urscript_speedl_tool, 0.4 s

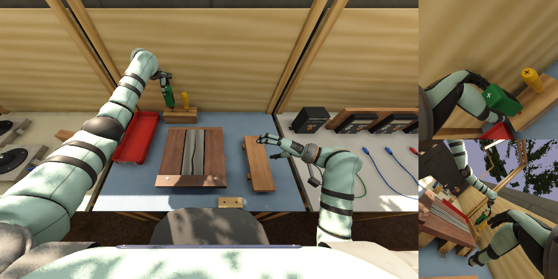R 209 438 269, -55 77 34, -65 -64 40, 75, tips 13 -4 104, 18 83 105, 3 83 105. L -215 420 606, 1 100 0, 0 0 -100, 63, tips 13 -2 104, 18 -77 105, 4 -77 105. Base. Head 0 52. Camera 1456, 0 81 58, 100 0 0

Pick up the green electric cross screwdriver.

speedl(in_tool([0.000, 0.000, 0.000, 0.00, 0.00, 0.00]), a=5) # right
rq_move(18) # right
set_thumb([0.000, 0.000, 0.000]) # right
set_index([0.000, 0.000, 0.000]) # right
set_middle([0.000, 0.000, 0.000]) # right
speedl(in_tool([0.001, 0.001, 0.087, 0.00, 0.00, 0.00]), a=5) # left
rq_move(104) # left
set_thumb([0.000, -0.016, 0.000]) # left
set_index([0.000, 0.016, 0.000]) # left
set_middle([0.000, 0.016, 0.000]) # left
set_base([0.000, 0.000, 0.000])
set_head([0.00, 0.00])
